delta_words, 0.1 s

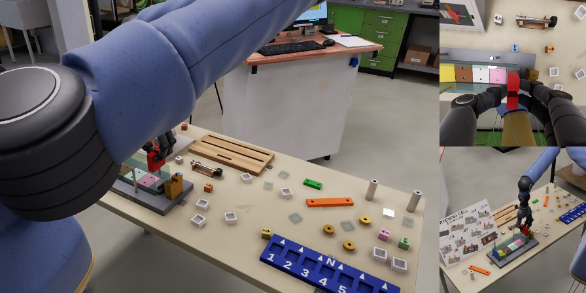R -187 565 859, 3 100 -2, 86 -4 -51, 15, tips 0 -19 176, 15 18 178, -15 19 178. Base. Camera 727, 1 53 85, 100 -2 0

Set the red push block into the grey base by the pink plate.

R left 1 down 4 cw 1 close 14t500512496i500491496m500490497 B500500500
